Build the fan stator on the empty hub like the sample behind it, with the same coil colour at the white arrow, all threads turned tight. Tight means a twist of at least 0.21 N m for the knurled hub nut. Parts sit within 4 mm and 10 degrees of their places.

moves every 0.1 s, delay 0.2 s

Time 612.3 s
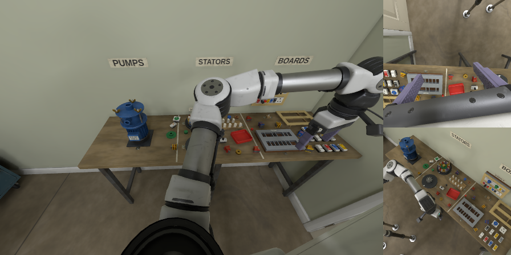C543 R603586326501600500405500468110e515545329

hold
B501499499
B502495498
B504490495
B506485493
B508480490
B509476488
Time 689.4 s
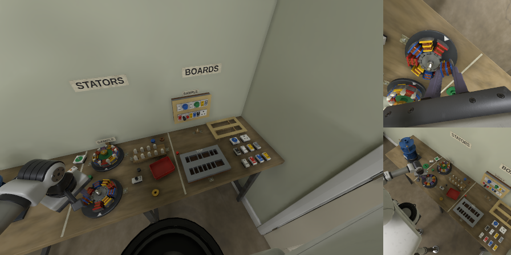C543 R397636296483598507464500407024e417568203

R500502500
hold
hold
R500505500
R500511500500500499500
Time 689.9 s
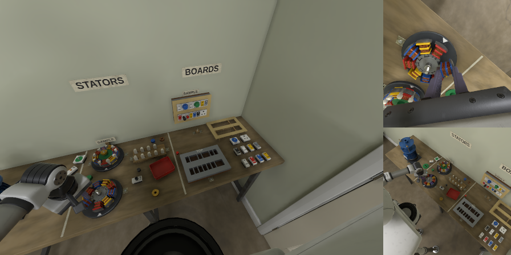C543 R397638295483598507464500407024e417569202

R500517501
R500519501
R501517500
R500513500
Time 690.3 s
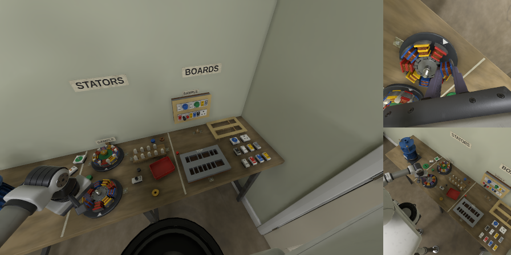C543 R397643295484599507464501407024e417572203

R500508500
hold
hold
R500501500500500500510
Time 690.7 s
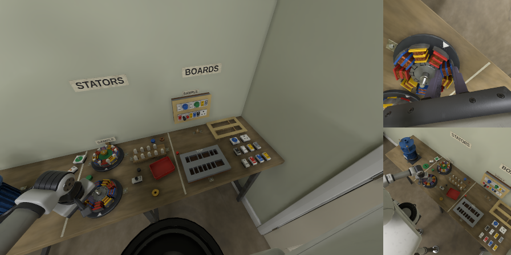C543 R397648295484599507464500407024e416574203

hold
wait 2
R500501500
hold
R500496500
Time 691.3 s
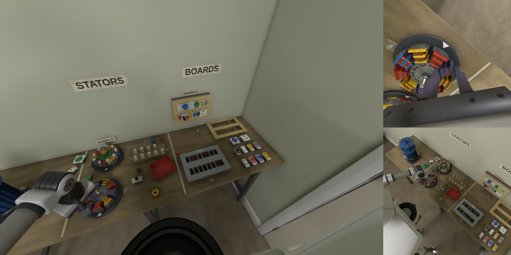C543 R397649295484599507464500407034e416574203

R500489500
R501480501500499500500
R502471503e500489502
R505469511500496499500e496488510
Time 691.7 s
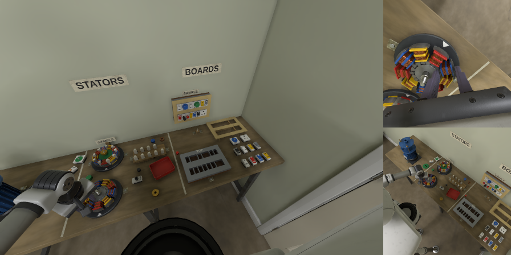C543 R397646295484598507464500407034e417573203

R509473521499493498500
R514483532499489497500
R520495542499486497500
R524503548499483496500
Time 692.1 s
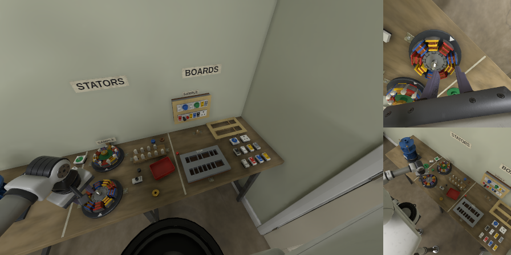C543 R399635300485599505470501405034e415568208

R525506552499482496500
R526507553500482496500
R526508553500482496500
R525509552501483496500
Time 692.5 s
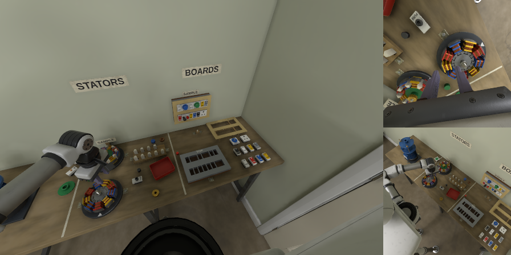C543 R410635324491600500497500400034e406569237

R524510550501483496500
R521511544501485496500
R517513535501488497500
R511513523501492499500
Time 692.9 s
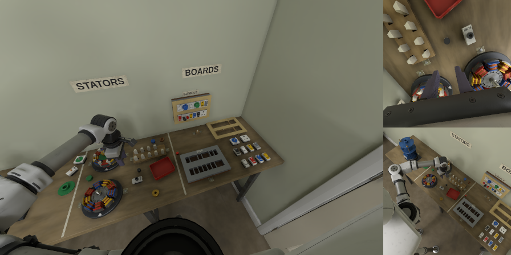C543 R419639343497600499521500402034e406572255

R506511512501496500500
R502507505
R501503501
R500501500
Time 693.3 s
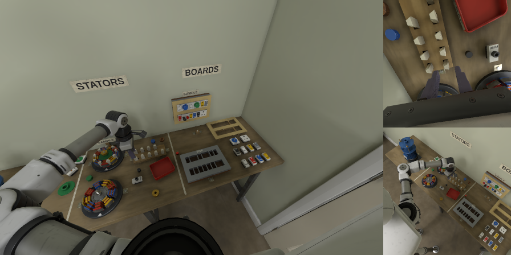C543 R425644355500600499533500406034e408576267

hold
hold
R499506500500500500490
R499512500
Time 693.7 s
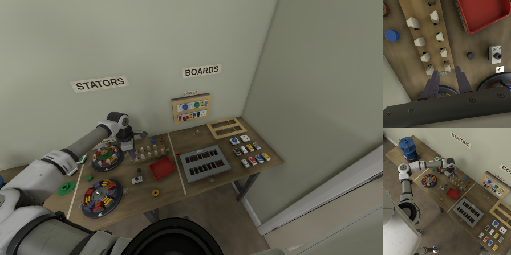C543 R425645355500600500533500406034e408576267

R500514500
R500512500
R500507500
hold
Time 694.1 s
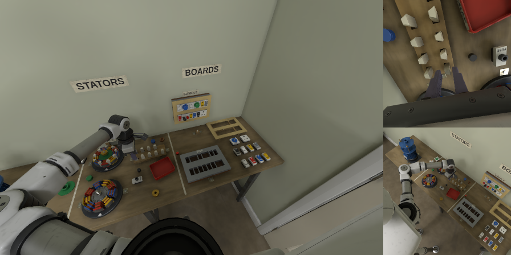C543 R425650355500600500533500406024e408579267

hold
hold
hold
R500500500500500500476
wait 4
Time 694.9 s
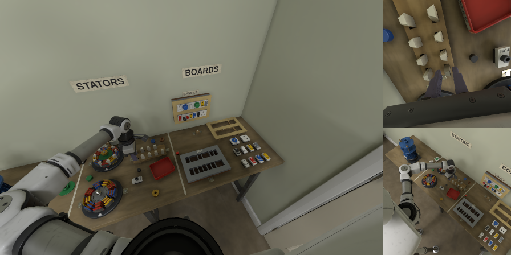C543 R425651355500600500533500406020e408579268

hold
R500496500
R500490500
R499481499
R499470498
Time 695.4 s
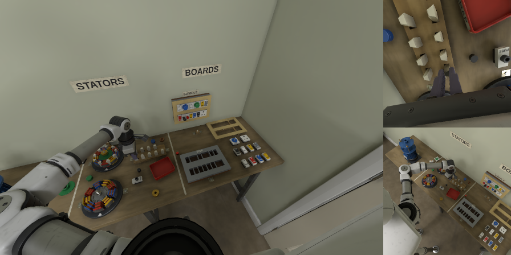C543 R425650355500600500533500406011e408579267

R498465493500499499500
R496467483500497499500
R492475472500495500500e495491469
R489486460500493500500e495495459
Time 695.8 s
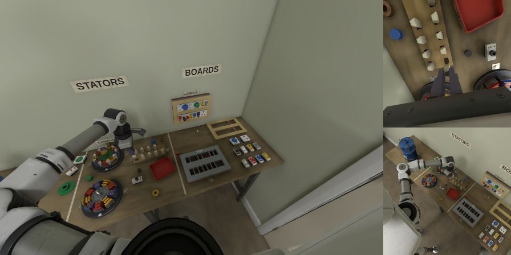C543 R424637353500600500534500406011e407571263

R487495452500492500500
R486500447500491500500
R486502445500490499500
R486503445499490499500
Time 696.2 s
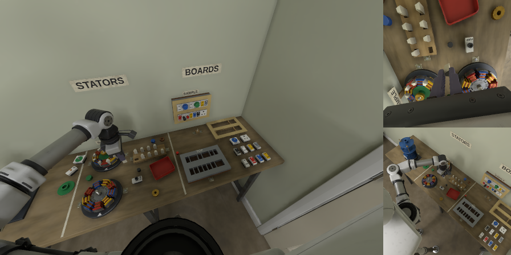C543 R419631334499600501544501410011e406569242

R486504447499491500500
R487505449500491500500
R488507455500492500500
R491510465499494500500
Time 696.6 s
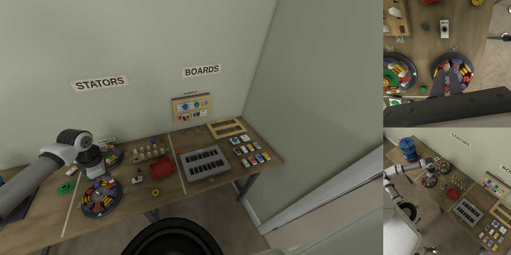C543 R414632313500600501556501417011e409569223

R494511478499497500500
R497510489500498500500
R499507496
hold
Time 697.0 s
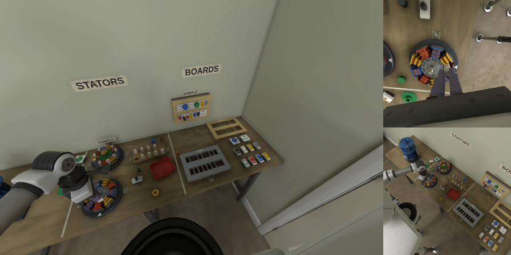C543 R410636298500600500563500422011e414570208

hold
hold
R500505500
R500511499501500501500
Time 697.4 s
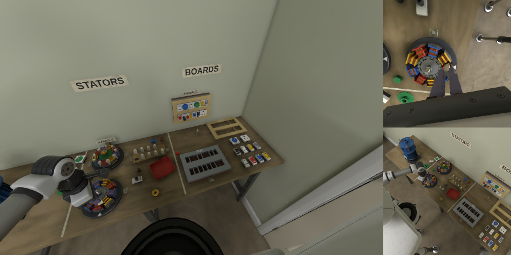C543 R410638297500600501564501423011e415571207

R500516499e501511496
R500518500e500513498
R500517500
R500513500
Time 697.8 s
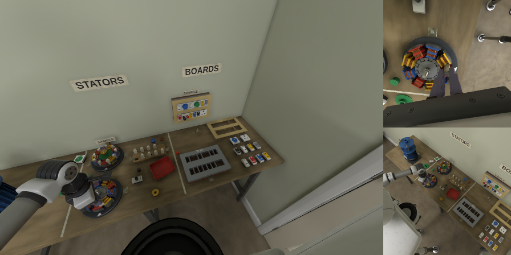C543 R410642296499600502564502423011e415572206

R500507500
hold
hold
R500501500500500500513
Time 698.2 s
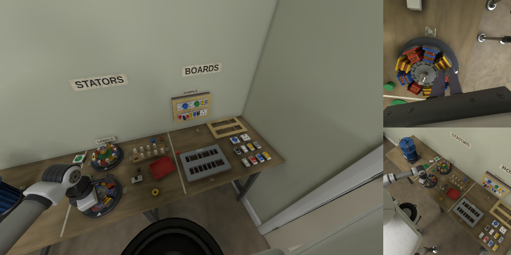C543 R410646296499600501564502423011e415575206

hold
hold
hold
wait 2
R500497500
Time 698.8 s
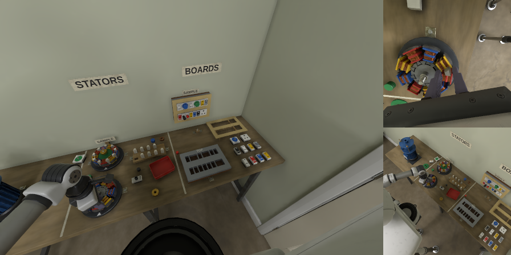C543 R410646296499600502564502423024e415575206

R500491500
R501484503500501500500
R503478508
R506477517500503500500
R510481527500505500500
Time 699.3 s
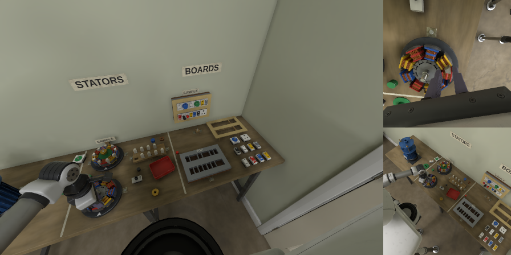C543 R410642297499600502563502423024e415573207

R515489538499506499500
R518498546499507499500
R520503551500508500500
R521504552500508500500
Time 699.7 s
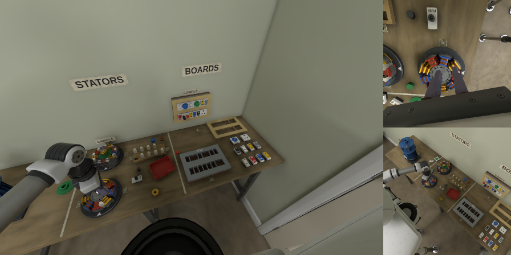C543 R414634308500600501558501419024e410569218

R521504551500508500500
R520504551500509500500
R520505551500509500500
R520506549500508500500
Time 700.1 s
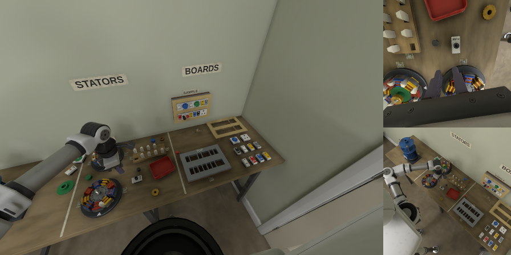C543 R423636331500600500548500412024e406570242

R517508542500507500500
R513511533501505500500
R508511521501503500500
R504510511
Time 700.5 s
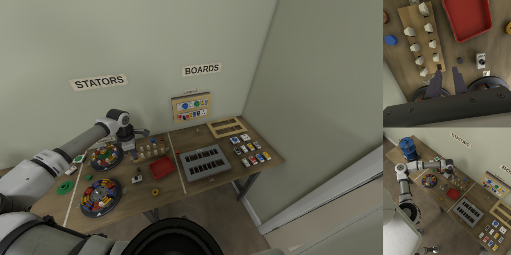C543 R431638352500600499537499407024e408572265

R501507504500501501500
hold
hold
R500500500
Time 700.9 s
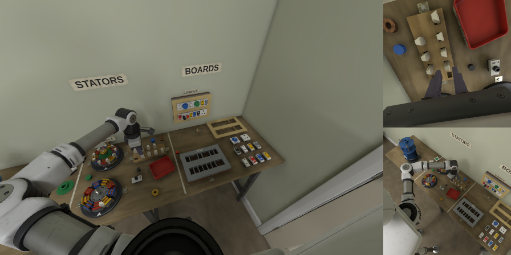C543 R433643358500600499534499406024e409575272

hold
R500503500
R500509500
R500513500
R500513500
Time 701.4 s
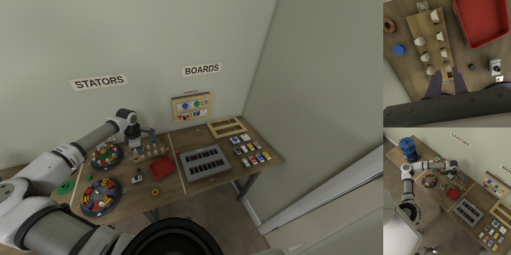C543 R433643358500600500534500406024e409575272

R500509500
R500504500
R500501500
hold
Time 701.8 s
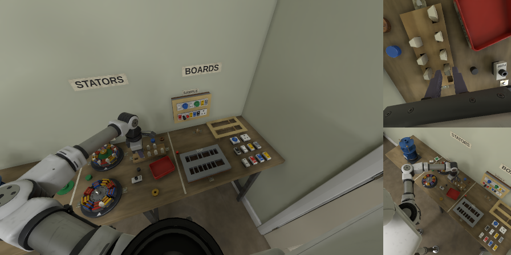C543 R433648358500600500534500406024e409577272

hold
R500500500500501500476
hold
hold
hold
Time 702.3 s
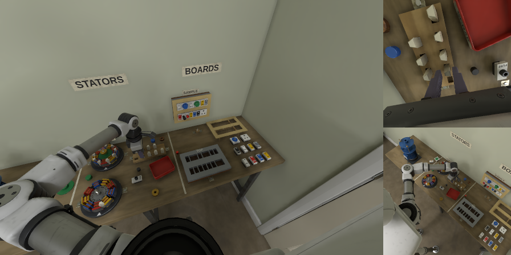C543 R433649358500600500533500406024e409577272

hold
hold
R500496500
R500490500e499500498
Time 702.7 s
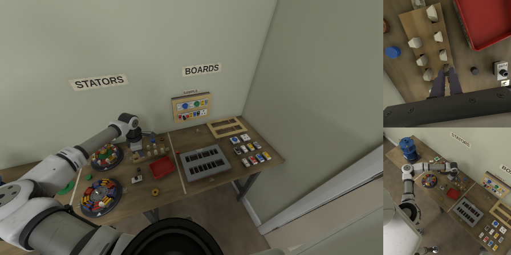C543 R433649358500600500533500406011e409577272

R500481499500499500500
R499472498500498500500
R496467492500495500500
R494469482500490499500
